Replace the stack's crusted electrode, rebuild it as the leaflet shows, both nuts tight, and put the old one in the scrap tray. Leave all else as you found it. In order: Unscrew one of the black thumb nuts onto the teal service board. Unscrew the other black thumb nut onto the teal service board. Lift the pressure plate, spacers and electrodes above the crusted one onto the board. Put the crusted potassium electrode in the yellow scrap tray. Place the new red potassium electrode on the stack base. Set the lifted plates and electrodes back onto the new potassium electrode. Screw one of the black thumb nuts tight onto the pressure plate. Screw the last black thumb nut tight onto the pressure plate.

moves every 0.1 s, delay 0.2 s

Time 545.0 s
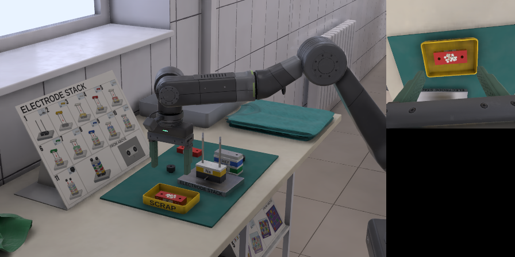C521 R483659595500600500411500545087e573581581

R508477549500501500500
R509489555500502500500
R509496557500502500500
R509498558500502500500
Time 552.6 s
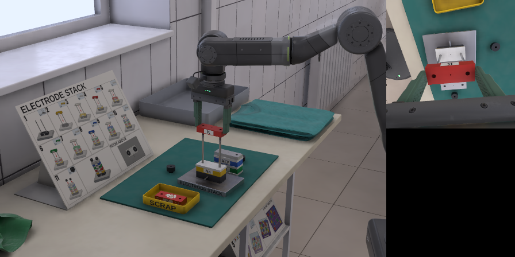C521 R511641625500600500416500554079e596565593

R501506500
R501505500
hold
R501500500
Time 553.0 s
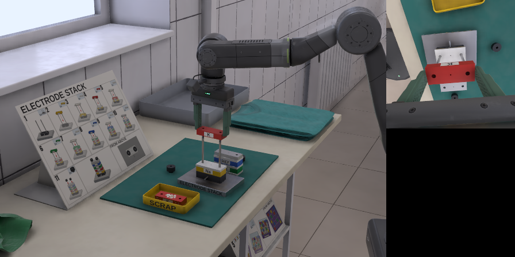C521 R511644625500600500416500554079e596566593

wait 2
R501505500
R501511499
R501515499
R501517500
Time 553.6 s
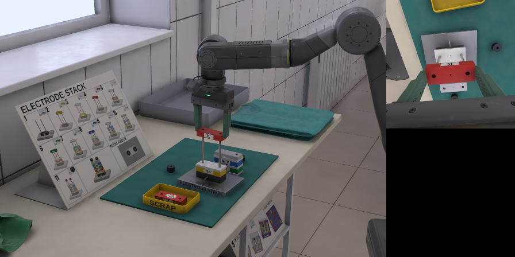C521 R511645625500600500416499554079e595566593

R501521500
R501524500
R501523500
R501521500
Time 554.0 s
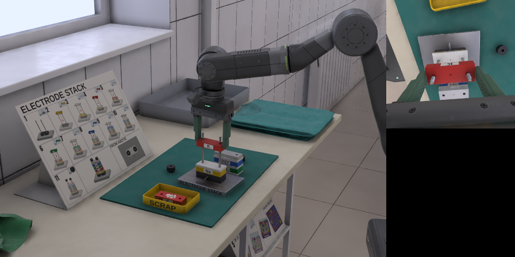C521 R511653625500600500416500554079e593567593

R501515499
R501510499500500500500
R501508500
R501507500
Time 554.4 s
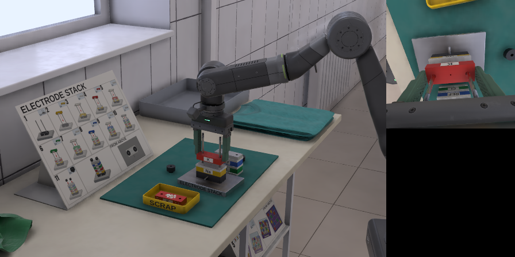C521 R510663625500600500416500554079e591569594

R501504500
hold
hold
R501500500500500500515
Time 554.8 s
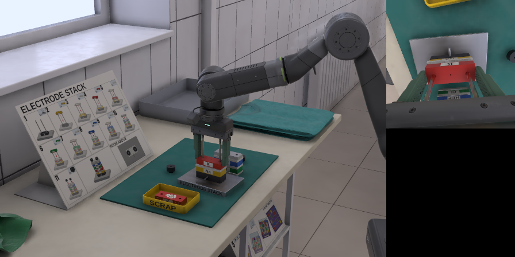C521 R511666625500600500416500554079e590569594

hold
hold
hold
R501493499
R501481499
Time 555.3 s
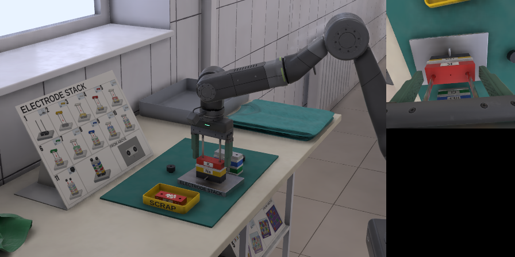C521 R511666625500600500416500554094e589569594

R501466500
R501454500
R504453505
R510463513
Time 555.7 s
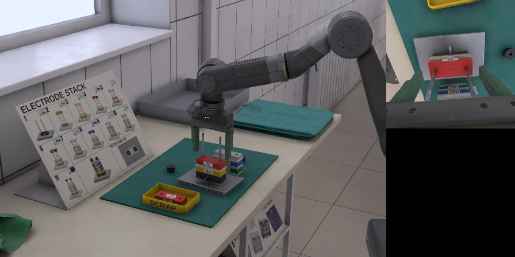C521 R511661625500600500416500554094e592568593

R516484524
R522509534
R524526537
R523532534
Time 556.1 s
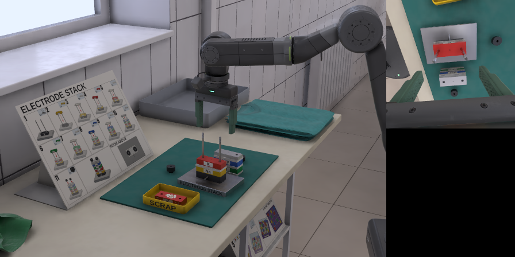C521 R514643631500600500416500554094e598565595

R517530524
R509526511
R503518502
R501507500
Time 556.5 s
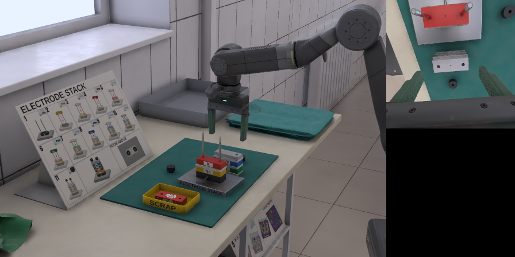C521 R523655644500600499416500554094e598565601

hold
hold
hold
R501509499
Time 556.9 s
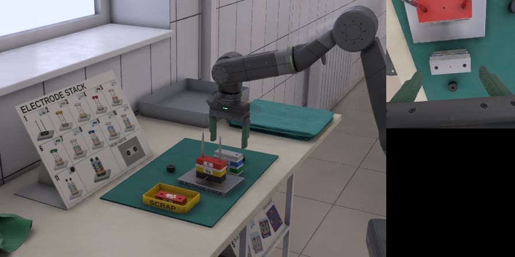C521 R524661646500600500416500554094e597566602

R501518500
R500524500
R501526500
R501526499
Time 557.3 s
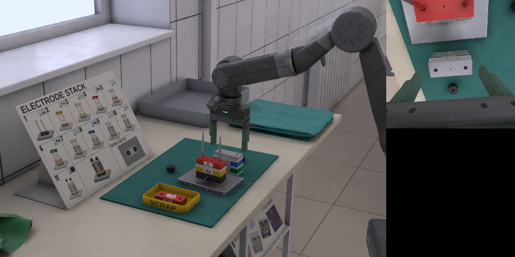C521 R524665646500600500416500554094e596567602

R502523499
R501518499
R501513500
R501511500
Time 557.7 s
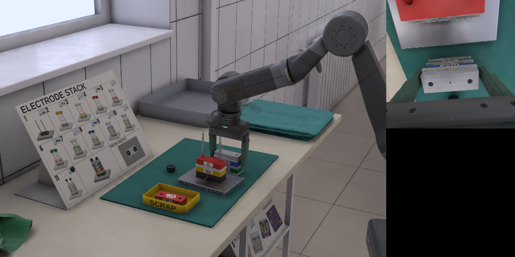C521 R524675646500600500416500554094e591570604

R501509500
R501505499
hold
hold
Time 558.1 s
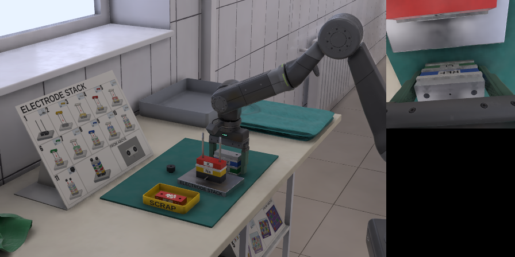C521 R524682646500600500416500554094e589572605

hold
R500499500500500500495
hold
hold
hold
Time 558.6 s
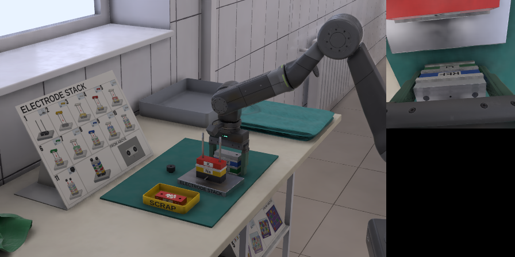C521 R524682646500600500416500554094e589572605

R501499499501500500495
hold
R501499499500500500495
hold
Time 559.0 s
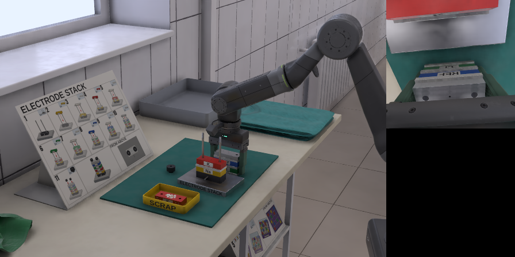C521 R524682646500600500416500554084e589572605

R501499500500500500495
hold
R501497500
R501488500
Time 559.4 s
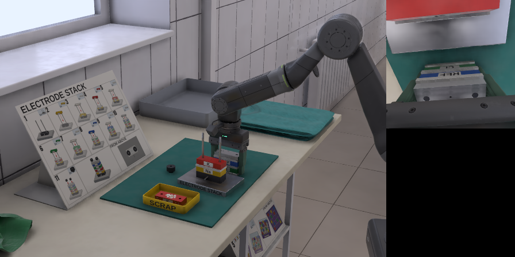C521 R524682646500600500416500554080e589572605

R500476500
R501464499
R501455498
R498451496
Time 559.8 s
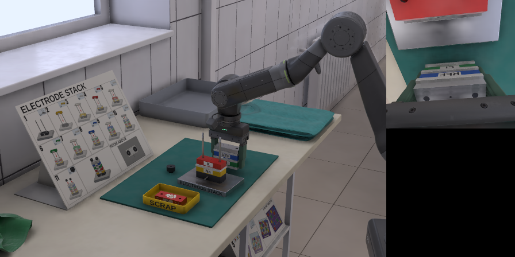C521 R524675646500600500416500554080e591570604

R496452492
R492456485
R487459479
R483465472
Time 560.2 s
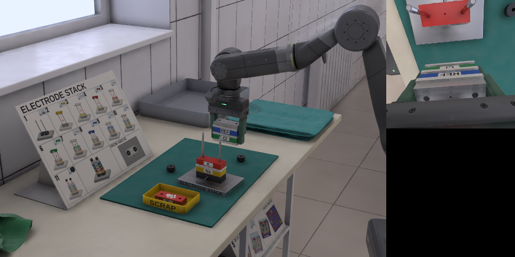C521 R523657644500600500416500554080e598566601

R481472468
R481481467
R482490470
R489502482
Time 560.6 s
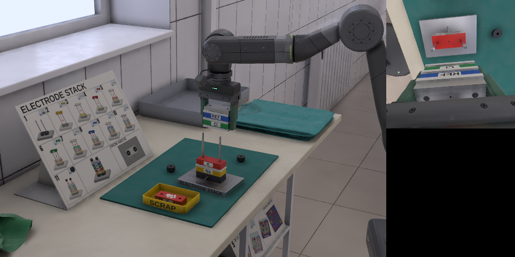C521 R514641631500600501416500554080e598565595

R497510494
R501508500
hold
hold
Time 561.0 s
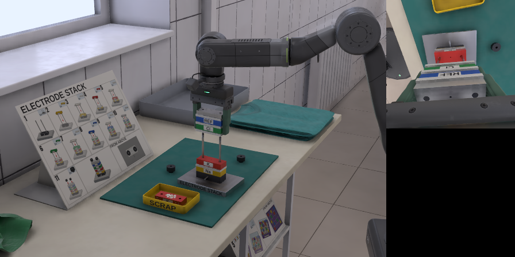C521 R510642625500600500416500554080e595566593

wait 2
R501502499
R501505499500499500500
R501506500
R501505500
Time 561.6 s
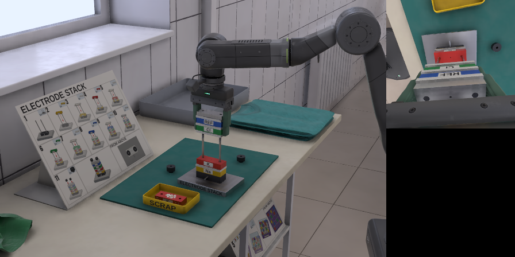C521 R510643625500600500416500554080e595566593

hold
hold
hold
hold
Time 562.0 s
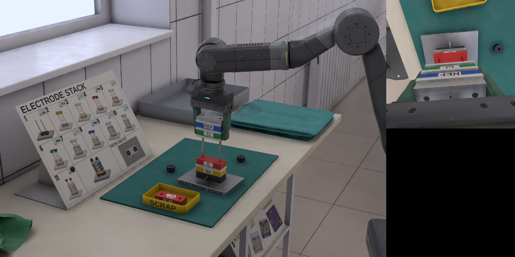C521 R510646625500600500415500553080e595566593

R501504500
R501510500
R501515500
R501517500
R501520500
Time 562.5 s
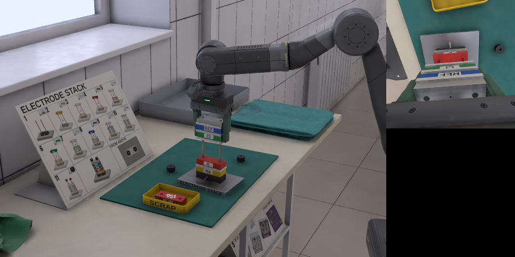C521 R510649625501600500415500553080e594566593

R501522500
R501518499
R501512499
R501509499
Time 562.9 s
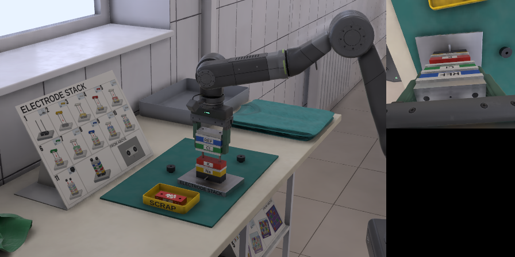C521 R510658625501600500415500553080e592568593

R501507500
R501503500
hold
hold
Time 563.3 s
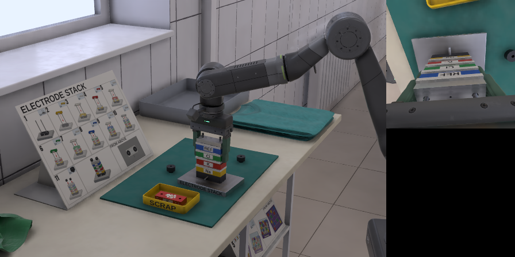C521 R510663625500600500415500553080e590569594

R501499500500500500514
hold
hold
hold
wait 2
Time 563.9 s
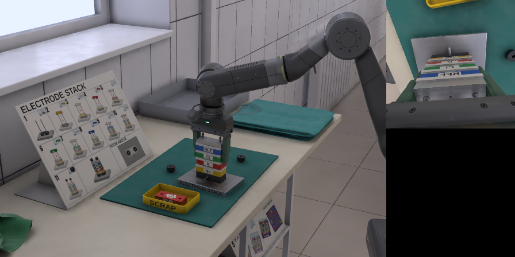C521 R510664625500600500415500553091e590569594

R501494499
R501482499
R501468500
R501456500
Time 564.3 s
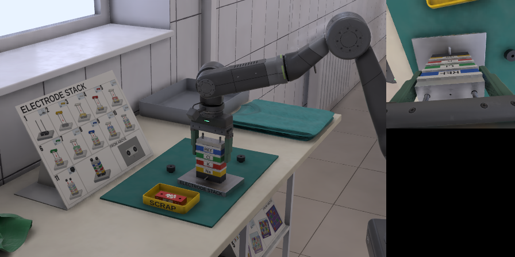C521 R510662625500600500415500553094e590569594

R505456505
R511467514
R517486525
R522509534
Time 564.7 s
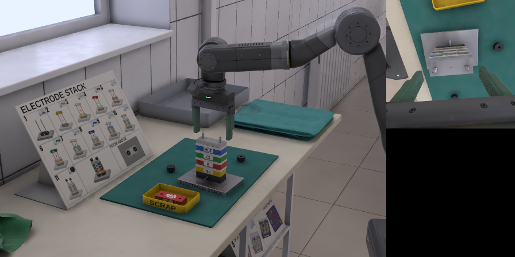C521 R511646625500600500415500553094e595566593

R525522538
R526525539
R526525539
R526526539
